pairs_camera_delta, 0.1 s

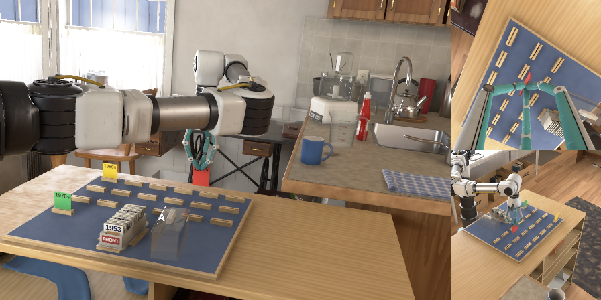R -69 46 1376, -8 96 27, -22 25 -94, 0, tips 0 -8 199, 4 3 198, -5 4 199. Base. Camera 561, 8 -96 -27

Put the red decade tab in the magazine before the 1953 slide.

position x=-31 y=-9 z=-53 rotation rx=-0.2 ry=-0.2 rz=+0.8 grip=+8 thumb thumb_x=+0 thumb_y=+13 thumb_z=-5 index index_x=-15 index_y=-10 index_z=-7 middle middle_x=+16 middle_y=-10 middle_z=-7 | base forward=+0 left=+0 turn_left=+0.0
